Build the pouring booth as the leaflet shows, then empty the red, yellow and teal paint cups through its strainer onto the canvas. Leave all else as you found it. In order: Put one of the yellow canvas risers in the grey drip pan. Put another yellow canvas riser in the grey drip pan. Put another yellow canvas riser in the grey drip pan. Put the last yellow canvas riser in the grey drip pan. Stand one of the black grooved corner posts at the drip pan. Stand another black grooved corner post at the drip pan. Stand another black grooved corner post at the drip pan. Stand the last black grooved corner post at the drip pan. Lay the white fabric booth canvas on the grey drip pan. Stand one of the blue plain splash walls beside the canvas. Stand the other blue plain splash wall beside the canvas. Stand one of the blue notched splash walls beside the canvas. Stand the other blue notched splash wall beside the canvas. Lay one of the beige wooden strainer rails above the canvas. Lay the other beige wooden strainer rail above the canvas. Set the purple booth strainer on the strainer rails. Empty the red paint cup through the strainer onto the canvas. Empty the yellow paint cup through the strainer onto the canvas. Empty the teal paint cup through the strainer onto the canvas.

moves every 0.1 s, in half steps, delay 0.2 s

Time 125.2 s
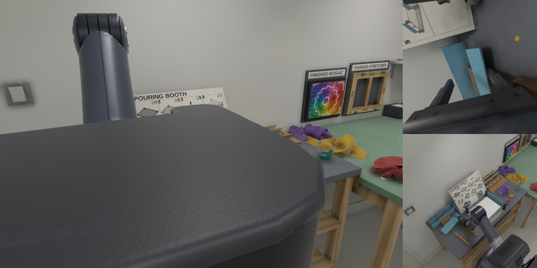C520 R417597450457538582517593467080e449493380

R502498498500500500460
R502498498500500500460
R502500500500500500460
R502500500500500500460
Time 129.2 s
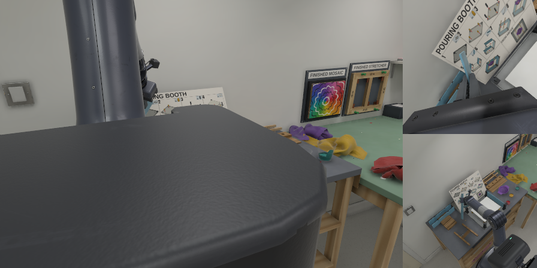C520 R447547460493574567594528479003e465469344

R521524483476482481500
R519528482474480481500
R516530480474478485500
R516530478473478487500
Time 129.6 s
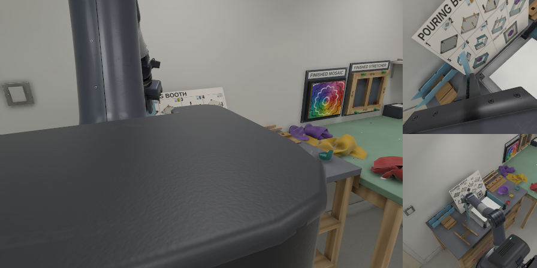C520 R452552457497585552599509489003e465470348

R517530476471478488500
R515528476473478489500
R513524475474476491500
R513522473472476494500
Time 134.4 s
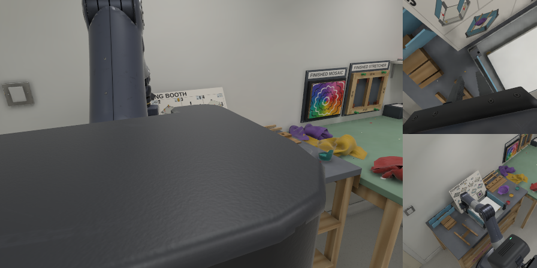C520 R446577448498600503600502506030e461483370

R442502518500538502500
R444502516500536502500
R446500515500534502500
R450500515500532502500
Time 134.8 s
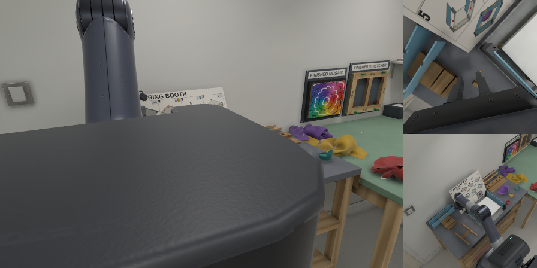C520 R433578453498600503597502478030e455487374

R450500517500532502500
R450502517500534502500
R448502515500536502500
R446500515500536502500
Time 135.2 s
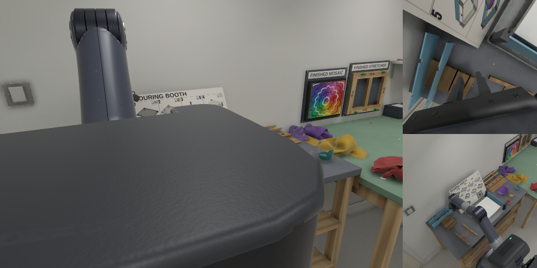C520 R422578457498600504589503454030e449491378

R444500518500536502500
R442502518501536504500
R444502518501536504500
R444500516500536502500
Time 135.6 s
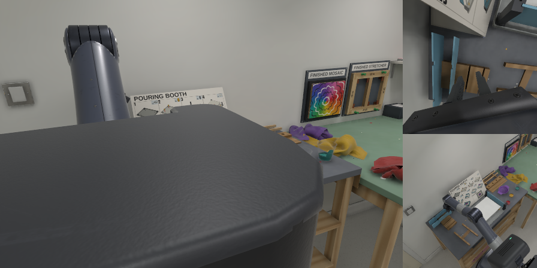C520 R409579461498600504573504431030e443498382

R444500518500538502500
R442500518500538502500
R452508516500532502500
R467522509500522502500
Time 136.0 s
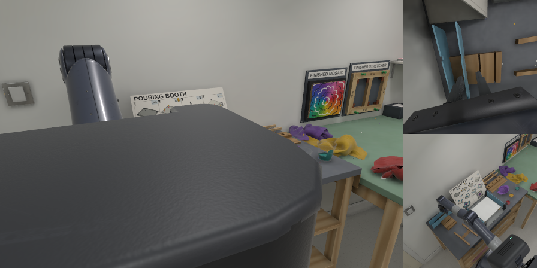C520 R397580465498600505551505414030e436507386

R485524505500512502500
hold
hold
hold
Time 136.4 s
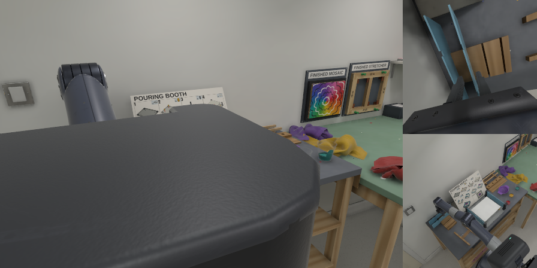C520 R390584467498600505538505407030e431517389

R500516500
R500534500500502500500
R500544498
R500544498
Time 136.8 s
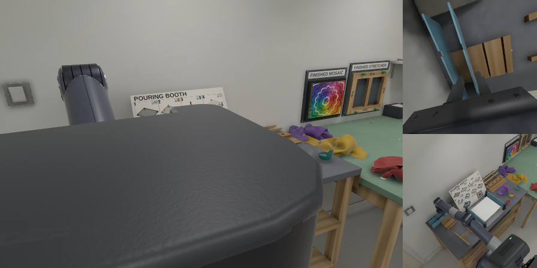C520 R390586467498600505538505407030e430517389

R502542498
R502534500
R502518500
hold
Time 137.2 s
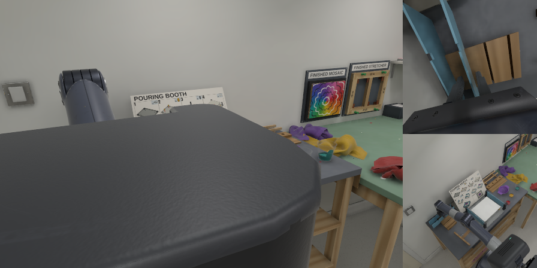C520 R390596467498600505537505407030e430520390

hold
R502496498500500502470
hold
hold
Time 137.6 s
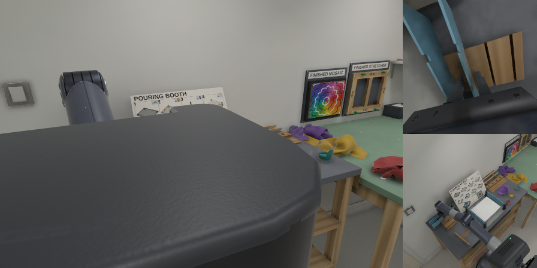C520 R390597467498600505537505407030e429521391

R502498500
hold
hold
hold
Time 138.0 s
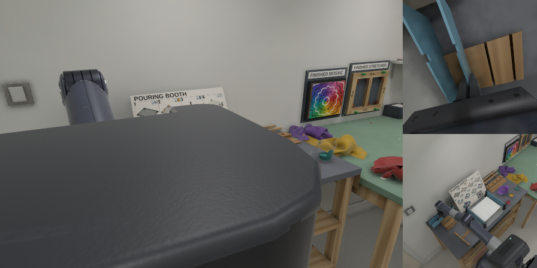C520 R390597467498600505537505407004e430520390

hold
R502472500
R504444499
R504414497
R503400495
R503390493
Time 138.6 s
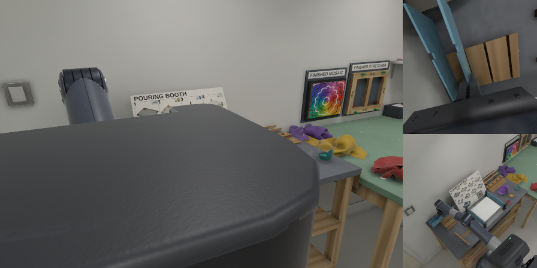C520 R390592467498600505537506407004e430518390

R502396489
R503408483500500498500
R507428476498502498500
R526442476
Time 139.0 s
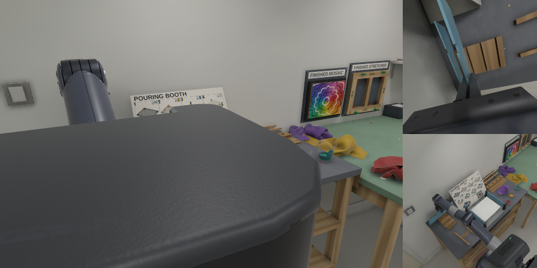C520 R390569466497600505537506407004e431514388

R551448481498502498500
R580468493
R601488503
R608496508498500500500
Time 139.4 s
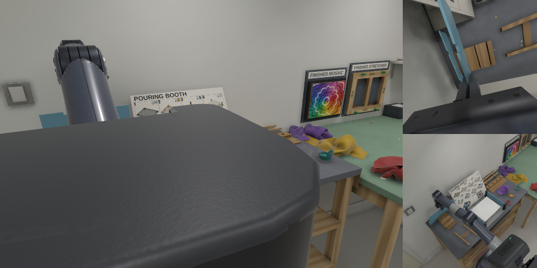C520 R395556462499600504536504407004e434506384

R608494510
R608494510
R606496510500500498500
R606498510
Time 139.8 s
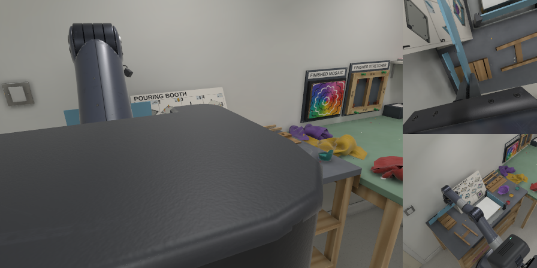C520 R418554464499600503536503407004e446496382

R606498510
R606500510498502500500
R606508510
R605516513500500498500
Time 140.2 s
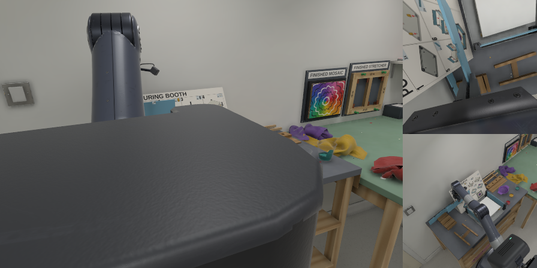C520 R441554466499600502536502407004e457493381

R604520511500500498500
R601526512
R599532512498502498500
R597534513
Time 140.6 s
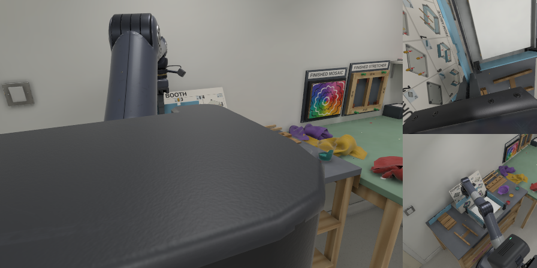C520 R464557469499600501535501406004e467494383

R592536511
R567534508
R542530504
R516516501
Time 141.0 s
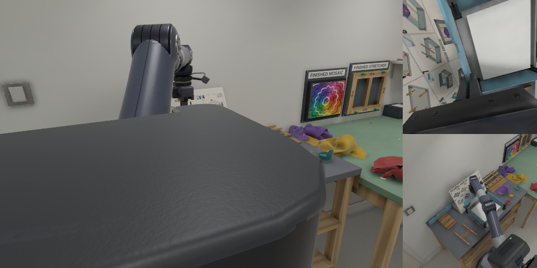C520 R484565472500600500534500406004e476499388

hold
R500496498
hold
hold
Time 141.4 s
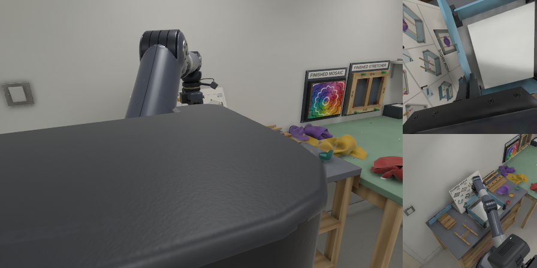C520 R490570473500600500534500406004e479501389

hold
hold
R497498496
hold
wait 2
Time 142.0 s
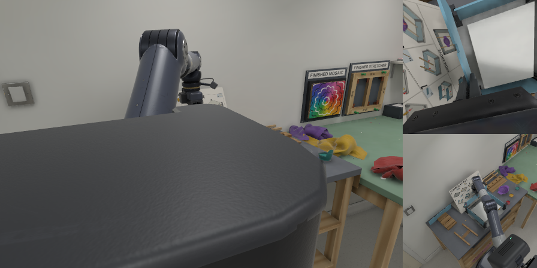C520 R490570472500600500534500406004e479501389

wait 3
R500506498
R497512496
R497510496
R499506496
R500520498
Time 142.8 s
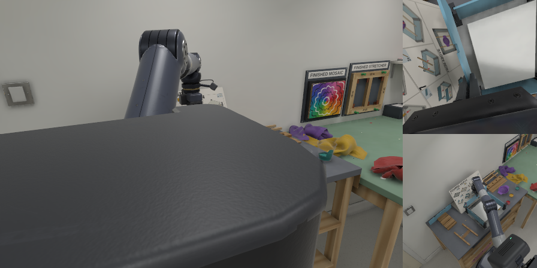C520 R489571472500600500534500406004e478501389

R500532498
R500524498
hold
hold
